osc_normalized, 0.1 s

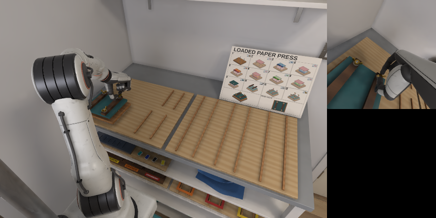R 563 313 85, 2 0 -100, 100 0 2, 4, tips 27 47 155, 26 81 156, 9 64 89, -14 61 79, -32 60 72. Base. Camera -103 -316 742, 66 36 -66, 44 -90 -5

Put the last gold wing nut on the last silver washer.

[0.002, 0.001, -0.003, 0.000, 0.000, 0.000, 0.80, -0.007, -0.042, 0.000, -0.007, 0.056, 0.000, 0.000, -0.007, 0.038, 0.000, -0.013, 0.031, 0.003, -0.013, 0.026, 0.000, 0.000, 0.000]
